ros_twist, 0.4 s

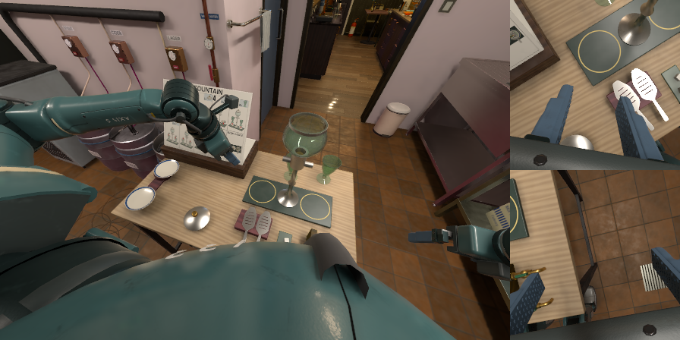R 363 -327 243, 34 1 -94, 1 -100 -1, 110. L 417 217 298, 37 -21 -90, -68 -73 -10, 45. Base. Head 20 49. Camera 102 27 641, 62 23 -75, 35 -94 0

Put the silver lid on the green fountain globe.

right_twist: {linear: {x: 0.000, y: 0.000, z: 0.000}, angular: {x: 0.00, y: 0.00, z: 0.00}}
right_gripper: {position: 0.110}
left_twist: {linear: {x: -0.044, y: 0.060, z: -0.083}, angular: {x: -0.11, y: 0.13, z: 0.69}}
left_gripper: {position: 0.045}
cmd_vel: {linear: {x: 0.000, y: 0.000}, angular: {z: 0.000}}
head: {pan: 0.00, tilt: 0.00}
